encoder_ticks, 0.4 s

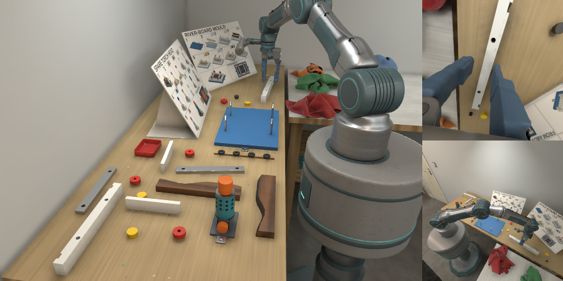R joints 70 61 54 0 66 30, 284 -689 67, -1 0 -100, 99 -16 -1, 38. Torso joints 165. Base. Camera 335 913 598, 11 -87 -48, -99 -13 0
2841,2737,2658,2044,2796,2385,38,165,0,0,2048

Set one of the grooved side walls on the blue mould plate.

2841,2771,2631,2044,2790,2386,38,165,0,0,2048
